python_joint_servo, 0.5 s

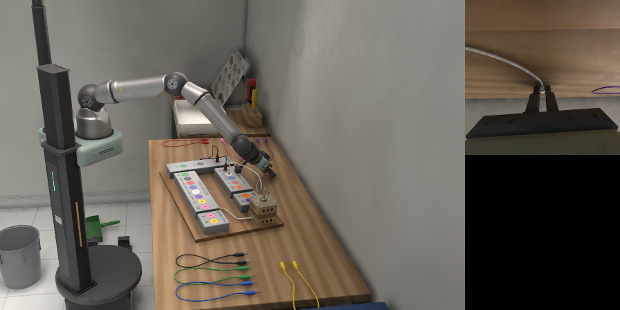R joints 59 70 -20 61 84 42 81, 427 -687 877, 64 -29 -72, 42 91 0, 11. Torso joints 582. Base. Camera -1088 -1636 1805, 72 55 -43, 63 -78 5
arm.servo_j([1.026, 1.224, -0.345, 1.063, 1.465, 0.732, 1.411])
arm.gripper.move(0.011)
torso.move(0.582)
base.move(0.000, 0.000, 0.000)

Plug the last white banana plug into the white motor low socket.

arm.servo_j([1.017, 1.194, -0.350, 1.088, 1.456, 0.730, 1.414])
arm.gripper.move(0.000)
